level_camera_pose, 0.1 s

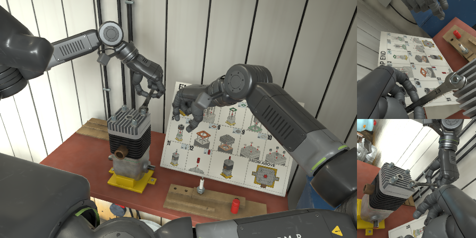R 32 362 580, -18 97 19, -66 -26 71, 17, tips 15 25 124, 15 69 125, 7 43 74, -10 41 66, -21 40 59. L -66 384 754, 9 99 14, -97 6 22, 2, tips 20 -34 106, 20 -56 108, 7 -45 63, -10 -43 56, -22 -42 51. Base. Camera 633, 3 52 85, 100 -5 0
R508590395482597519434474571017t500500500i500500500m500500500r500500500l500500500 L484596438509599514403506522002t500500500i500500500m500500500r500500500l500500500 B500500500

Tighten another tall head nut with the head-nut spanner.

R508590395482596519434474571016r500500499 L483596439507599514401505516000t501488494i501509494m500501500l501501501
